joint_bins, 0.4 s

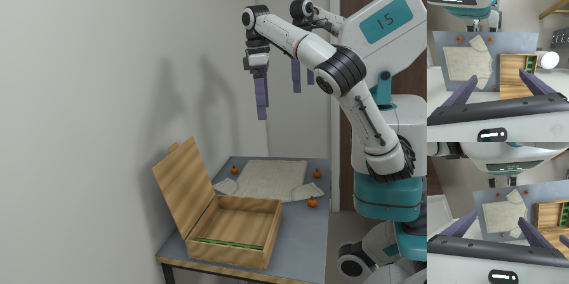R joints 161 14 -111 73 -25 111 -109, 308 -69 372, 0 0 -100, 21 98 0, 122. L joints 159 25 -125 69 -35 114 -131, 385 204 363, 0 0 -100, -21 98 0, 122. Torso joints 195. Base. Camera 120 1075 609, 43 -83 -34, -90 -41 -14

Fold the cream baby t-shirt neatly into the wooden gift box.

133 138 116 147 128 115 159 229 127 134 133 142 126 122 174 233 128 128 128 128
